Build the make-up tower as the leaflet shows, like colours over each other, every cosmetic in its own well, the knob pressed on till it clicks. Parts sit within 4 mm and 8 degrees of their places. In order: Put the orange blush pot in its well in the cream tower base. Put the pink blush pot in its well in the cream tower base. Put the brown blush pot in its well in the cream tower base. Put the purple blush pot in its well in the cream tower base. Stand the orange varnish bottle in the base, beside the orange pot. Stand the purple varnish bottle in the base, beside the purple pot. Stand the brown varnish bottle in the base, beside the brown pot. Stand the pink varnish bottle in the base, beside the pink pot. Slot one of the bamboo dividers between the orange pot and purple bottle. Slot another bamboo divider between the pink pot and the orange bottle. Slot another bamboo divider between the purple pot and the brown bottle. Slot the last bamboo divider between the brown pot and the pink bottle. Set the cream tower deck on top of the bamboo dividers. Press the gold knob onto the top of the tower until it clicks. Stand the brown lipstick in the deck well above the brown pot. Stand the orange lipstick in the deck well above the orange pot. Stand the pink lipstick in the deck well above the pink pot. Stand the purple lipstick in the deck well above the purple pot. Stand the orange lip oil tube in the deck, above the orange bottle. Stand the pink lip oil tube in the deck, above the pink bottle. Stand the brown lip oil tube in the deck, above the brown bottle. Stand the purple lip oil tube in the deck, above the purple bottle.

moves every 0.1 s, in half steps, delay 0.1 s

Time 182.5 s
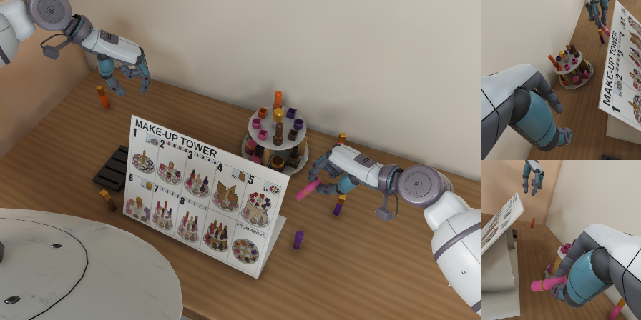C553 R540685377459589519447460575004t521539653i525572655m509555579e616644244 L428658428500600500402500480017t522468653i523416655m509446592e316604353

R437460558523484473500e490488580
R442458563523484473500e487482584
R445460567520486471500
R450458572520486471500
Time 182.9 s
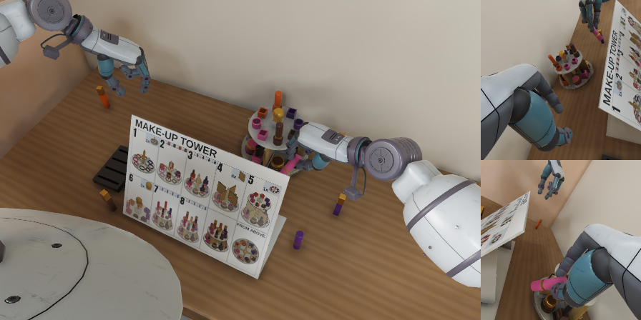C553 R528678390474592530432460562004t522539653i525572655m509556578e613641261 L428658428500600500402500480017t522468653i523416655m509446592e316604353

R453460577520484469500
R456460581520484469500
R456462583518484470500e464468600
R456468583516486468500
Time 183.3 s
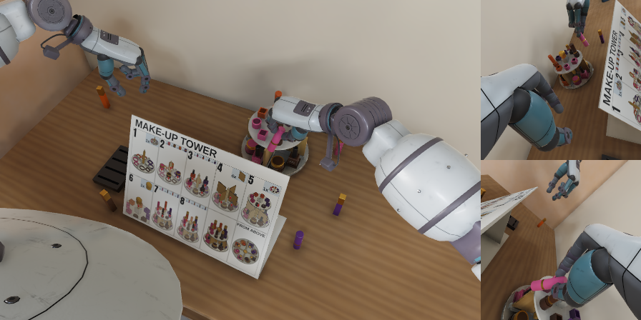C553 R519670406489591540418469548004t522539653i525572655m509556578e607637281 L428658428500600500402500480017t522468653i523416655m509446592e316604353

R459476584516486468500
R458488583516486468500
R462516573514488470500
R468538562511490475500e456496561
